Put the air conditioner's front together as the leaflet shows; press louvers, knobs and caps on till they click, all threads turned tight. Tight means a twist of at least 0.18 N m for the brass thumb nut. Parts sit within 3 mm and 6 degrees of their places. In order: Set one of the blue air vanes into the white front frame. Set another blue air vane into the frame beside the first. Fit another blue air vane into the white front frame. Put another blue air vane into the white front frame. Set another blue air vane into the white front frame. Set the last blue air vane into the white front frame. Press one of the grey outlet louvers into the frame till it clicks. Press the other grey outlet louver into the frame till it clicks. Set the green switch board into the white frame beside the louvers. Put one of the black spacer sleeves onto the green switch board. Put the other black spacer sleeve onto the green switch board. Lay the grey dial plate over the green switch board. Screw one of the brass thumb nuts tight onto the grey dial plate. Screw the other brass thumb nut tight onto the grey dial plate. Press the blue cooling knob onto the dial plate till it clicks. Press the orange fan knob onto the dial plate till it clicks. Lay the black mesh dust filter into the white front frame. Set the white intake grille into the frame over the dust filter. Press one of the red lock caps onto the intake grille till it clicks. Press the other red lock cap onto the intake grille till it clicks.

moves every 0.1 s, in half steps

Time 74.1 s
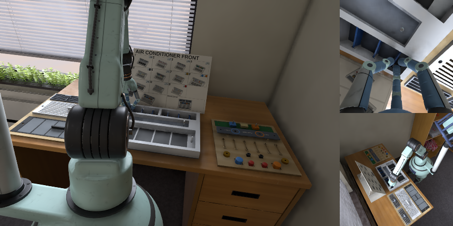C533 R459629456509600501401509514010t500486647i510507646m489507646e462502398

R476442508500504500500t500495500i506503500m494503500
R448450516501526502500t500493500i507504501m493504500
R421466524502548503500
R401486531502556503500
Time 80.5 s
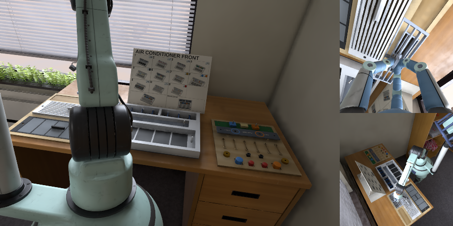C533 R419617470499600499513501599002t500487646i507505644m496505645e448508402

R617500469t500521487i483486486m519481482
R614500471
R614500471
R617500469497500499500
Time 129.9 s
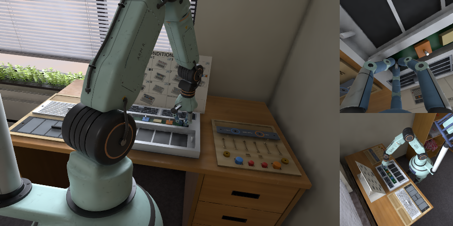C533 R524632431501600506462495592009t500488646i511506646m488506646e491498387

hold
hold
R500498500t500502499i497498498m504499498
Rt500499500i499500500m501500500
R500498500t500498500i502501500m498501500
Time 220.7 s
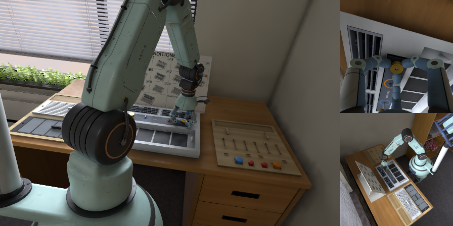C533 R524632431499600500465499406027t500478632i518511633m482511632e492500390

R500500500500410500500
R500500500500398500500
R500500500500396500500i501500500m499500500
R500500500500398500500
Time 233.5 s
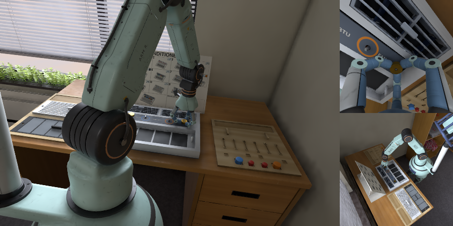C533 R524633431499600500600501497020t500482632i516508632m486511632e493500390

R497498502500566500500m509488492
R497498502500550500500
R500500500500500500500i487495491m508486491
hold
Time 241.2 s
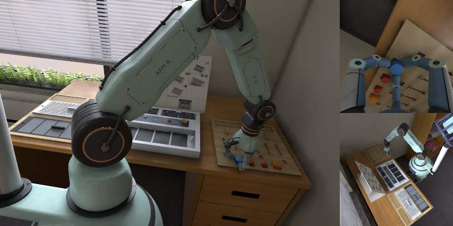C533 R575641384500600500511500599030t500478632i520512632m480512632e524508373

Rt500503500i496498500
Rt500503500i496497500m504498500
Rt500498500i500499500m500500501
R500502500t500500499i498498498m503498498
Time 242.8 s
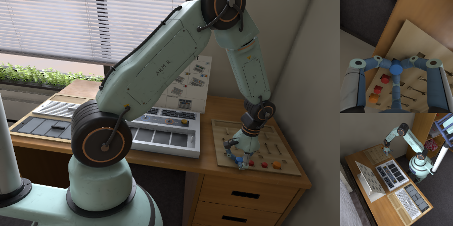C533 R575641384500600500511500599023t500480631i517509631m483510632e524508373

R498468501
R492448505
R474430514
R450424526
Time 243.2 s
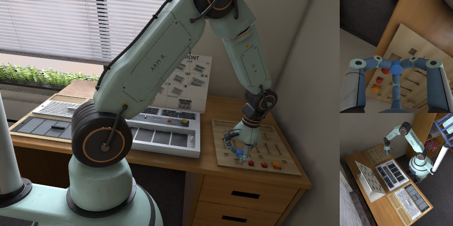C533 R573630386500600500511500599023t500480631i517509631m483510632e517502371

R422448542
R403476556
R393494562499502503500
R388500563
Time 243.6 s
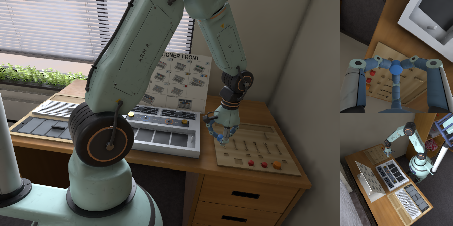C533 R553623397500600500511500599023t500480631i517509631m483510632e501494373

R388502563
R390500562
R390500562
R390502562500502504500
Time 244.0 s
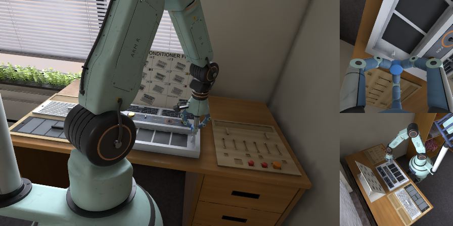C533 R529623410500600499512501599023t500480631i517509631m483510632e489490376

R390502562
R387502564
R389500564
R391500563
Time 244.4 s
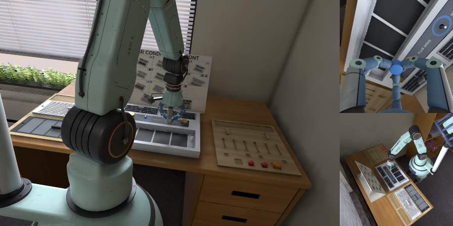C533 R505623423499600499512501599023t500480631i517509631m483510632e480490379

R398500559
R405502555500502504500
R423510546
R441518534
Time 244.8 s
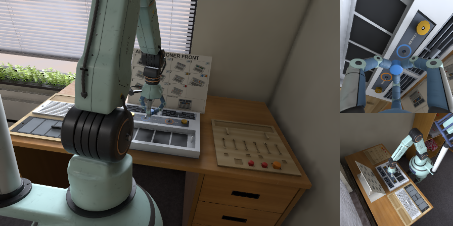C533 R485623434498600498513502599023t500480631i517509631m483510632e474491383

R466520521
R486518508
R495512503
hold
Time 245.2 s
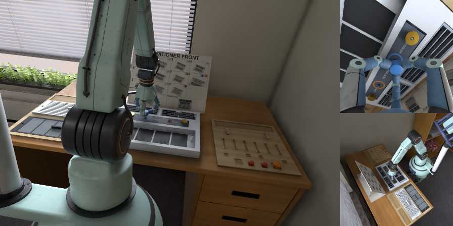C533 R480627437497600499513502599023t500480631i517509631m483510632e473494387

hold
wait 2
R502502499
R502506496
R502508496
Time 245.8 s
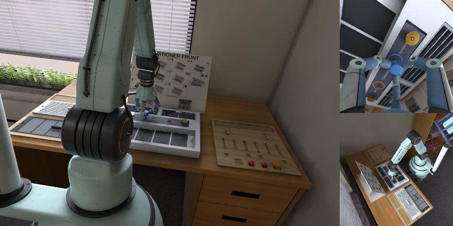C533 R480628437497600499513501599023t500480631i517509631m483510632e473494387

R502510499
R500510500
R498510501
R498510501
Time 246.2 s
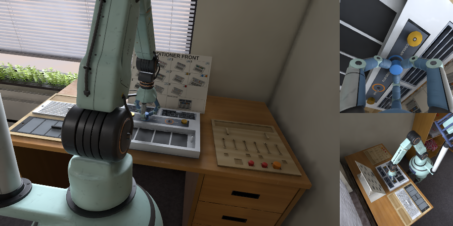C533 R480630437497600499513502599023t500480631i517509631m483510632e474495389

R500510500
R500508500
hold
hold
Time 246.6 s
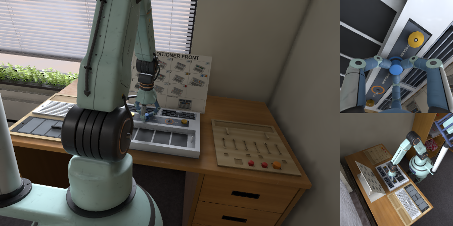C533 R480631437497600499513501599023t500480631i517509631m483509631e474495390

R498500501t500502499i496498498m505499498
R498498501t500501499i498499499m502499499
R500496500t500499500i501501500m499500500
R500494500t500497500i503502500m497501500
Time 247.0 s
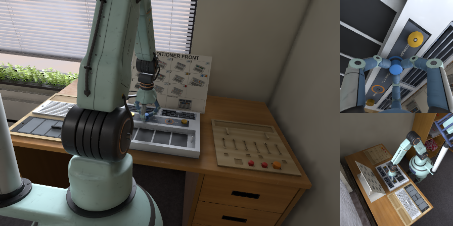C533 R480631437497600499513501599025t500478632i518510632m482510632e474495389

R500490500t500497500m497502500
R500484500
R500484500i502501500
R502488499t500499501i502501501
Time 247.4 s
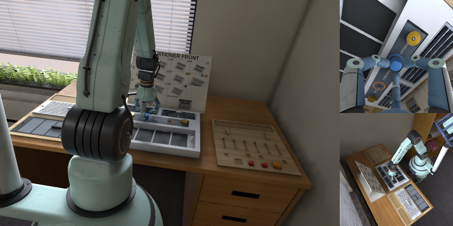C533 R480628437497600499513501599031t500476632i520511632m479511632e473494387

Ri502501501m499501501
R500498500i501501501
Rt500506500i496498500m504498500
Rm504498500
Rt500505500i496498500m504498500
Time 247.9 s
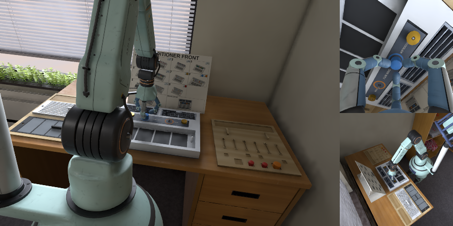C533 R480627437497600499513502599026t500479632i519510632m481511632e473493387

Rt500503500i496498500m504498500
Rt500503500i496498500m504498500
Rt500503500i496498500m504498500
Rt500504500i496498500m504498500
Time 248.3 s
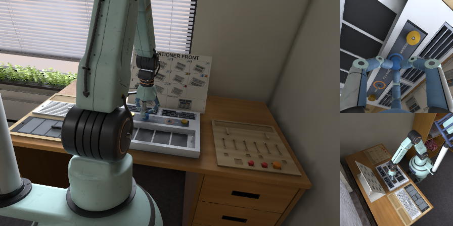C533 R480627437497600499513502599017t500483632i514508632m486508632e473493387

Rt500504500i496498500m504498500
Rt500504500i496498500m504498500
Rt500504500i496497500m504497500
Rt500504500i496497500m504497500
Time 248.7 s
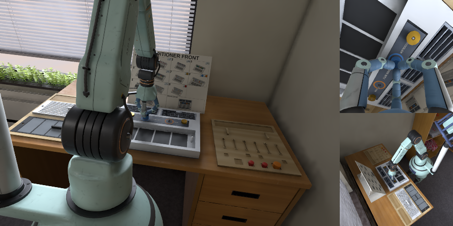C533 R480627437497600499513502599007t500488632i510506633m490506633e473493387

Rt500504500i496497500m504497500
Rt500505500i495498500m504498500
Rt500505500i496498500m504498500
Rt500501499i498499498m502499498
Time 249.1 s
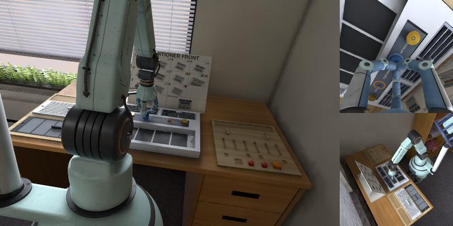C533 R480627437497600499513502599000t500492633i507504634m493504634e473493387

Rt500503498i495497497m505497497
hold
Ri495497497
hold
R500502500
R500506500
R500512500
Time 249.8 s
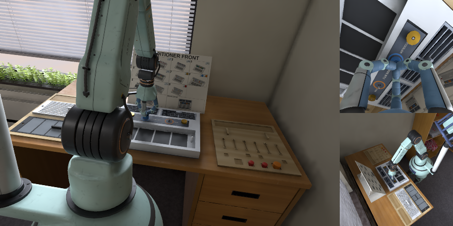C533 R480627437497600499513501599000t500492633i506504634m493503633e473493387

R499518498t500506497i493496495m508496495
R499522498t500510493i486492489m514493489
R499526498t500515489i481489483m519490483
R499528498
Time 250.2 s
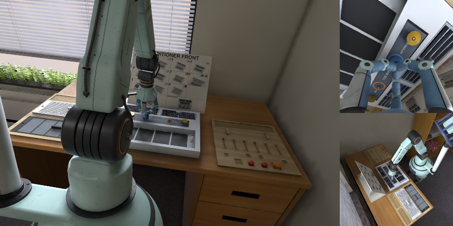C533 R480628437497600499513501599000t500494631i505503631m494503631e473494388

R499526498t500513492i483490486m518490486
R499528498
hold
hold
R499516498
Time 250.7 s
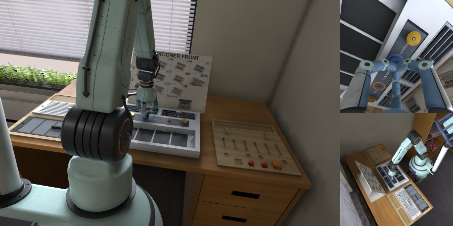C533 R480628437497600500513501599000t500494631i505503631m494503631e474494388

R503502498t500512492m517491487
R518482491t500505496i491494492m510495492
R540464482t500491500i506503498m494504498
R574468468t500481501i517510500m484510501
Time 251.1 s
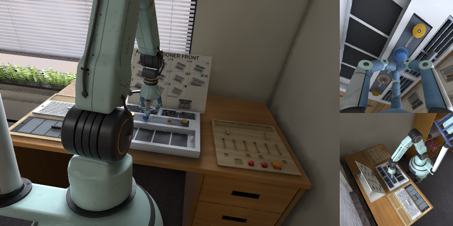C533 R486623434497600499513501599002t500490631i507504631m492504630e474492384

R600486456t500481502i517510501m483511502
R613496451499498498500t500487501
R615500450
R615500450
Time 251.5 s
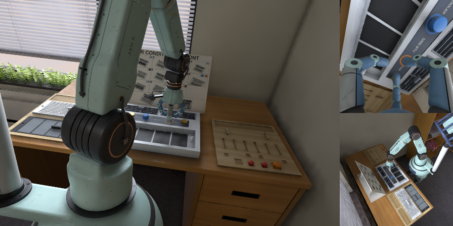C533 R511622424497600499512501599037t500473633i523513633m477513633e482490379

R616500451i501501500
R617500450
R615500450500500496500
R616500448
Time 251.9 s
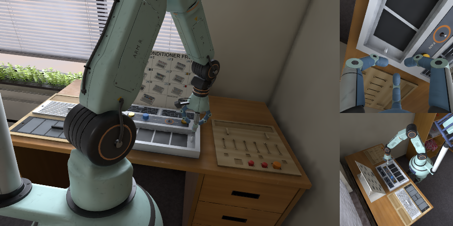C533 R536622413498600500512501599038t500473633i523514633m477514633e492492378

R617500450
R617502450
R617500450498498497500
R616500448
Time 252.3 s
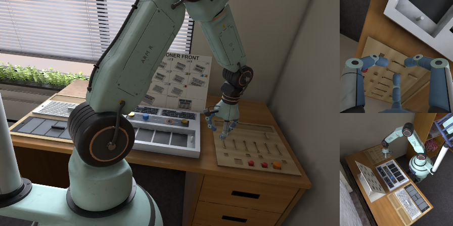C533 R561622402498600499511501599038t500473633i523514633m477514633e505497376

R615500450
R616500451
R616500451
R615500450
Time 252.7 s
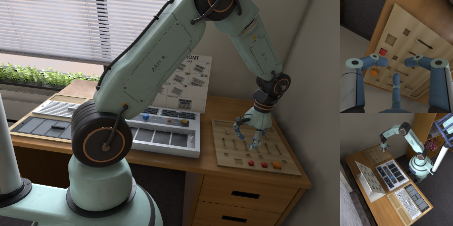C533 R586622391498600499511501599038t500473633i523514633m477514633e519504373

R613502451
R606514455500498496500
R592526459
R565540471
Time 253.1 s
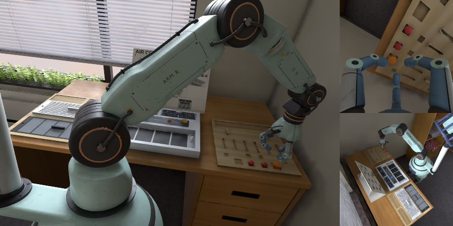C533 R608626381499600499510501599038t500473633i523514633m477514633e534516368

R538546486
R517538494
R506524499
R500512500
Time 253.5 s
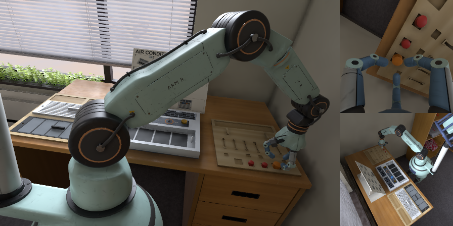C533 R611633380500600499510501599038t500473633i523514633m477514633e539522367

R500504500500500500500
hold
hold
hold
R498508501
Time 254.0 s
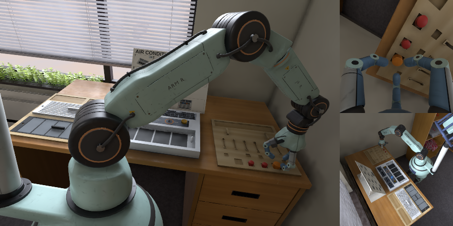C533 R611633380500600499510501599038t500473633i523514633m477514633e539523367

R498518501
R499528503503500501500
R502532503
R501526502
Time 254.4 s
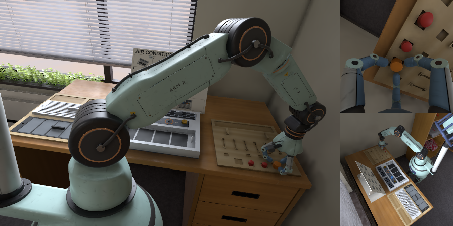C533 R611640381499600500510500599038t500473633i523514633m477514633e541526368

R499518503
hold
R500502500
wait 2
Rt500506500i496497500m504497500
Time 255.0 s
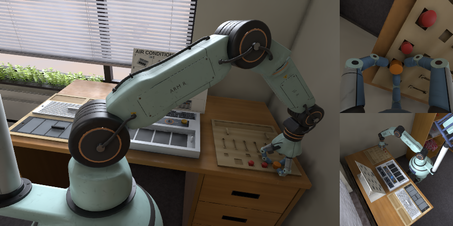C533 R611641381500600501510499599038t500473632i523514632m477514632e542527368

hold
hold
Rt500503500i496498500m504498500
Ri496498500m504498500
R500502500t500503500i496498500m504498500
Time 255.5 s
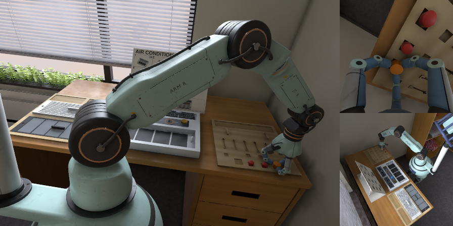C533 R611641381500600500510500599025t500479633i518510632m482510633e542527368

Rt500499500i499500500m501500500
Rt500501499i497498498m504498498
R500502500t500503497i494497496m506497496
Ri493496496m507496496
hold
Ri494497497
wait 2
R500494500m506497497
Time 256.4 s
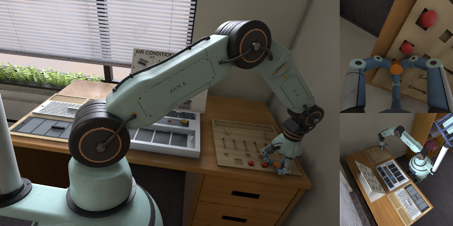C533 R611641381500600501510500599023t500480631i517509632m483509632e542527368

R500484500
R498468501
R494454501
R478434509
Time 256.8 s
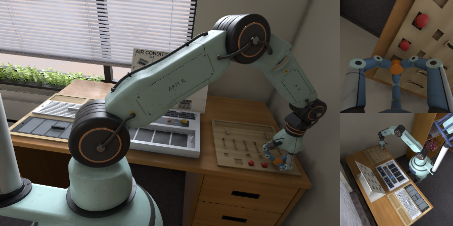C533 R610635381500600501510499599023t500480631i517509632m483509632e539523367

R459424521
R431442536
R406470549499502503500
R395490554
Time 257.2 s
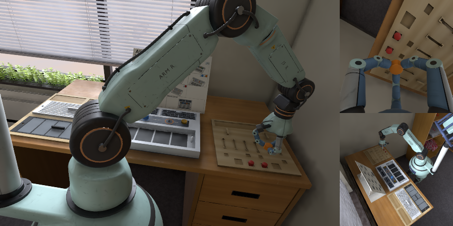C533 R596623388500600500511500599023t500480631i517509632m483509632e527510370

R393498555
R391500556
R391500556501500502500
R393500555
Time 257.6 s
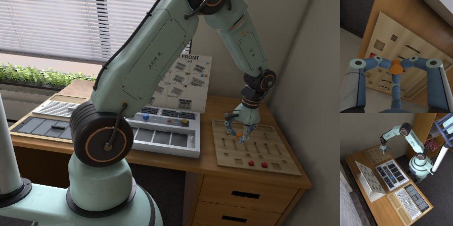C533 R572622400499600500511500599023t500480631i517509632m483509632e513501375

R392500553
R392500553
R391500556499502503500
R391500556
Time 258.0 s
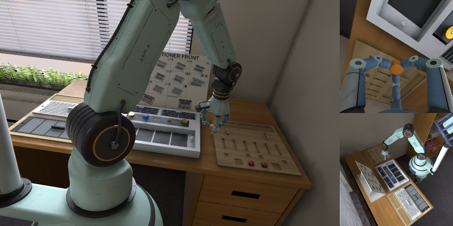C533 R549622412499600500512500599023t500480631i517509632m483509632e499496379

R393500555
R391500556
R395500554
R400500551502502503500
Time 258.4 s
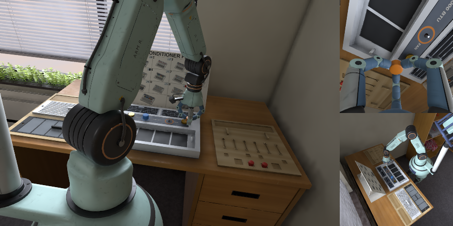C533 R525622424499600499512501599023t500480631i517509632m483509632e489493381

R411502546
R432510538
R447518528t500503499m505496496
R470520516
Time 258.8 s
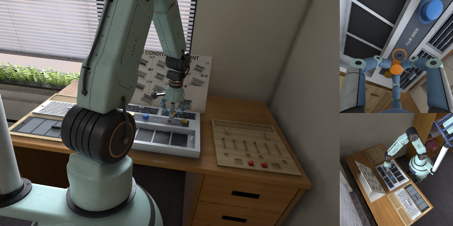C533 R509624432498600500513500599023t500479631i517509632m483509632e483493384

R488518507
hold
R500504500
hold
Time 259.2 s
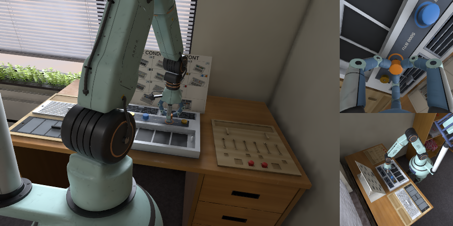C533 R507627433498600500513500599023t500479632i517509632m483508631e483495386

hold
hold
R501502502
R501506502497500499500
R501508502496500500500i495496496m506498497
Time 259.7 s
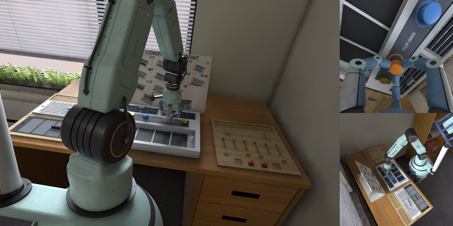C533 R507628433498600499513501599023t500479632i517509632m483508631e484495387

R501510502
R500512500
R500512500
R500510500
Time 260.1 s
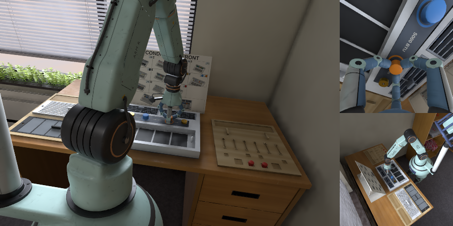C533 R508630433498600498513502599023t500479632i517508631m483509631e485497389

R500510500
R500508500
Rt500504498i495498497m505497497
hold
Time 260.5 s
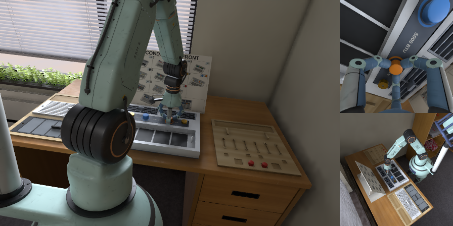C533 R508631433498600498513502599023t500479632i517508631m483509631e485497390

hold
R500500500t500502499i497499499m502498499
R500498500t500499500i500499500m501500500
R500496500t500498500i502501500m498501500
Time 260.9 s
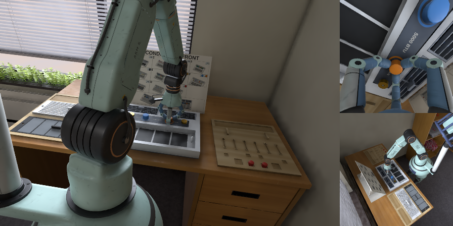C533 R508631433498600498513502599025t500478632i518508632m482509632e485497390

R500494500t500496500i503501500m497502500
R500488500
R499484498t500499500i502501500
R501486497i502502500m499501500
